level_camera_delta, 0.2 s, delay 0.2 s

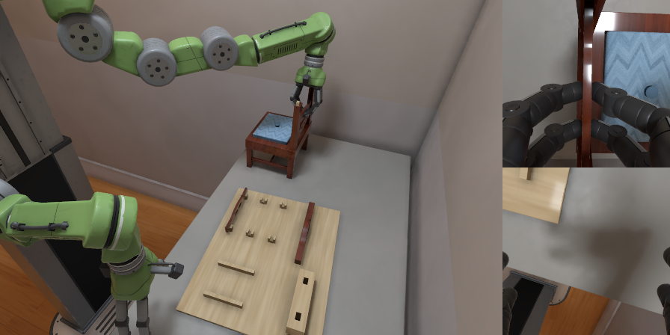R -206 606 301, 1 100 1, -3 1 -100, 126, tips 18 -74 147, 18 74 147, -18 74 147, -18 -74 147. L 179 519 912, -10 98 -17, -92 -2 40, 0, tips 18 8 145, 18 -8 145, -18 -8 145, -18 8 145. Base. Camera 735, 0 64 77, 100 0 0

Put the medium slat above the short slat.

R500500500500500500500 L500500500500500500505t500503500i500497501m500498501r500503501 B500500500
